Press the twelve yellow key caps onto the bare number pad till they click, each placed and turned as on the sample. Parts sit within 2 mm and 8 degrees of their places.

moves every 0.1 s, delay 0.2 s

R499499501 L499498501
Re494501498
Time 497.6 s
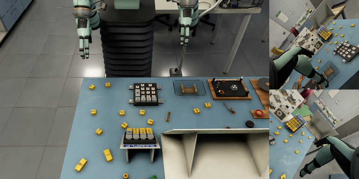C546 R456623425500600500497500400080t513490603i518589604m503590605e449632497 L551625448500600500503500600080t513510603i518411604m503410605e573640509

Re487501496
Re484501496
hold
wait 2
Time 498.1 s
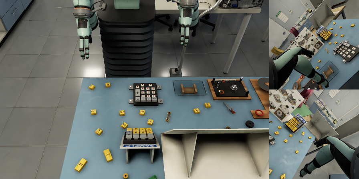C546 R455623425499600500497500400080t513490603i518589604m503590605e444633496 L551625448500600500503500600080t513510603i518411604m503410605e573640509

hold
B501499504
B506494516
B513487533
B519482548
B523479557
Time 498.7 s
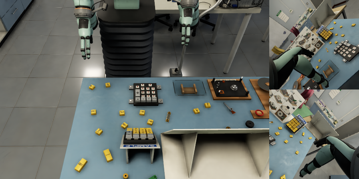C546 R458622424499600500499500400080t513490603i518589604m503590605e444633494 L552625449500600500501500600080t513510603i518411604m503410605e572640509

R498500498 B524478559
B521480553
B516484542
B510491526
hold
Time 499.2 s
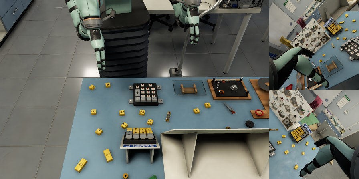C546 R472623406500600501519501402080t513490603i518589604m503590605e445633474 L559625450500600501480499598080t513510603i518411604m503410605e568640515

hold
hold
hold
hold
hold
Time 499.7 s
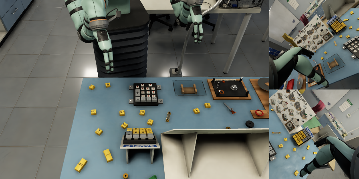C546 R477622405499600500524500403080t513490603i518589604m503590605e447633470 L562625453500600500476500597080t513510603i518411604m503410605e567640516

hold
hold
hold
hold
hold
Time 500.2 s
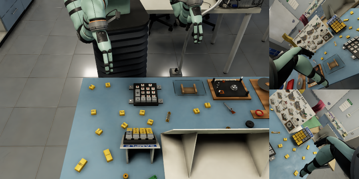C546 R476623404499600500524500403080t513490603i518589604m503590605e447633470 L562625452500600500476500597080t513510603i518411604m503410605e567640516

R501497498498499500500
R505494495496496499500e488499491
R509492492493493499500e478498485
R512492490491491499500e469496480
R514495489490488499500e460492476
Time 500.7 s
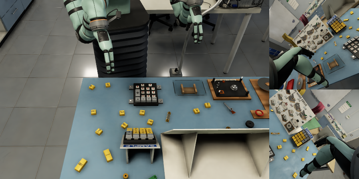C546 R478622403500600497527497404080t513490603i518589604m503590605e444633468 L562625452500600500476500597080t513510603i518411604m503410605e567640516

R512501489490485500500e451488474
R508510491493484500500e444482474
R500519492496485501500e440475476
R488528492500487502500e438469481
R474534492504490501500e437464486
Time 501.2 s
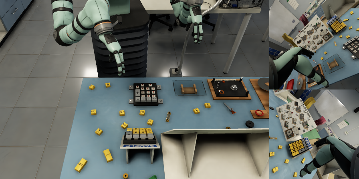C546 R485622396501598481548483414080t513490603i518589604m503590605e422627455 L562625452500600500476500597080t513510603i518411604m503410605e567640516

R460536492506494501500e439460492
R449533491507498501500e444458498
R442528490508502500500e451458503
R441522491508505498500e458461507
R445515493506506498500e466467510
